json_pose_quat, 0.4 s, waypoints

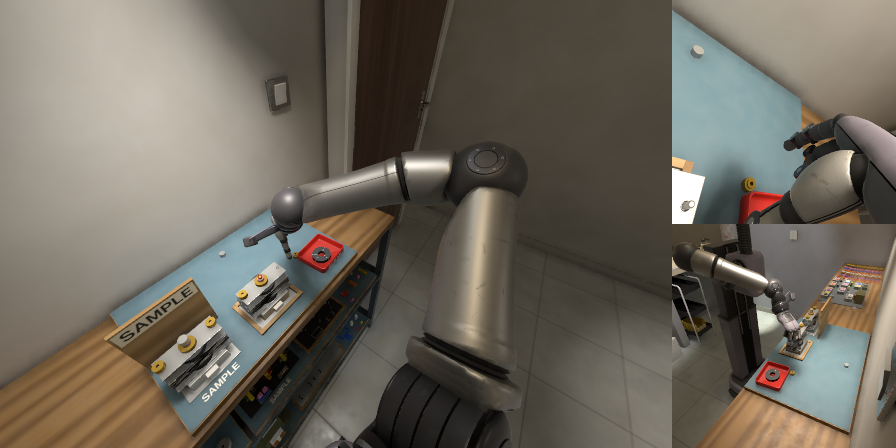R 508 -253 143, 0 0 -100, 95 -33 0, 55, tips 12 -8 104, 13 83 105, 5 37 63, -8 34 55. Base. Camera 111 -60 584, 54 -51 -67, -69 -73 0
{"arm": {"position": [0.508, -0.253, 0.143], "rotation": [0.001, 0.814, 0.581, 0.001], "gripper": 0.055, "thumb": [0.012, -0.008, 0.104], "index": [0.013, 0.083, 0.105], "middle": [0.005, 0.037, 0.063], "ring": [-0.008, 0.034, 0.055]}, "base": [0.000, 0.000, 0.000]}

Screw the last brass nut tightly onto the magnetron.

{"arm": {"position": [0.521, -0.271, 0.124], "rotation": [0.035, 0.901, 0.425, -0.078], "gripper": 0.032, "thumb": [0.013, 0.007, 0.105], "index": [0.013, 0.060, 0.105]}}
